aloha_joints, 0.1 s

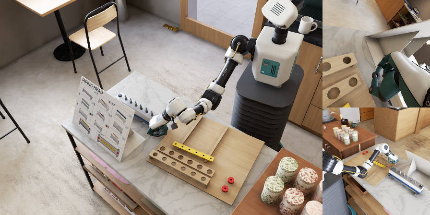R joints 48 10 78 -22 -97 46, 606 -391 888, 0 0 -100, 52 -85 0, 8, tips 18 31 106, 18 62 107, 6 45 65, -10 42 57, -21 41 52. Torso joints 264. Base. Camera 1431 194 2160, -57 -38 -73, -50 86 -6
[0.838, 0.173, 1.367, -0.382, -1.685, 0.807, 0.08, 0.018, 0.031, 0.106, 0.018, 0.062, 0.107, 0.006, 0.045, 0.065, -0.010, 0.042, 0.057, -0.021, 0.041, 0.052, 0.264, 0.000, 0.000, 0.000]

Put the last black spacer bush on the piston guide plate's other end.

[0.780, 0.243, 1.510, -0.239, -1.702, 0.660, 0.04, 0.018, 0.032, 0.105, 0.018, 0.058, 0.106, 0.006, 0.044, 0.065, -0.010, 0.043, 0.057, -0.021, 0.041, 0.052, 0.264, 0.000, 0.000, 0.000]
